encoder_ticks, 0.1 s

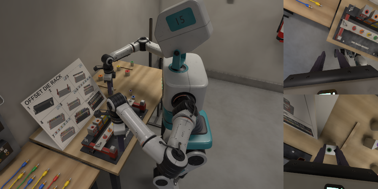R joints 87 48 -91 93 -92 87 45, 500 -261 30, 0 0 -100, -1 -100 0, 38. L joints 127 76 -103 122 -70 104 -122, 336 335 192, 0 0 -100, 18 -98 0, 47. Torso joints 312. Base. Camera 198 962 1004, 5 -77 -63, -100 -5 -1
3040,2592,1012,3101,999,3036,2565,38,3494,2911,873,3437,1254,3235,662,47,312,0,0,2048

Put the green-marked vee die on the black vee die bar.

3044,2592,1015,3101,1002,3041,2564,28,3494,2911,874,3437,1254,3235,662,47,312,0,0,2048
